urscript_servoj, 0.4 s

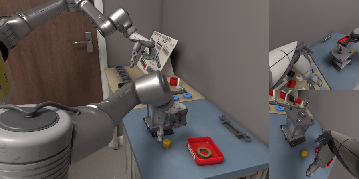R joints 66 64 -74 110 58 -49 42, 689 -214 80, 0 0 -100, 88 47 0, 74, tips 9 -11 133, 19 112 134, 5 48 94, -11 44 71. L joints 104 58 -101 112 69 -44 82, 688 79 227, -4 -20 -98, -98 20 0, 73, tips 9 10 133, 16 -112 134, 7 -47 80, -11 -43 71. Torso joints 654. Base. Camera 444 -740 500, 21 89 -42, 97 -24 -2
servoj([1.1459, 1.1207, -1.2831, 1.9169, 1.0127, -0.8510, 0.7396]) # right
rq_move(73) # right
set_thumb([0.009, -0.011, 0.133]) # right
set_index([0.019, 0.112, 0.134]) # right
set_middle([0.005, 0.048, 0.094]) # right
set_ring([-0.011, 0.044, 0.071]) # right
servoj([1.8237, 1.0191, -1.7655, 1.9622, 1.2076, -0.7626, 1.4274]) # left
rq_move(74) # left
set_thumb([0.009, 0.010, 0.133]) # left
set_index([0.016, -0.112, 0.134]) # left
set_middle([0.007, -0.047, 0.080]) # left
set_ring([-0.011, -0.043, 0.071]) # left
set_torso([0.654])
set_base([0.000, 0.000, 0.0000])

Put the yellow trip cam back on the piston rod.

rq_move(0) # right
set_thumb([0.008, -0.010, 0.133]) # right
set_index([0.025, 0.113, 0.134]) # right
set_middle([0.007, 0.111, 0.135]) # right
rq_move(75) # left
set_base([0.000, 0.000, -0.0003])
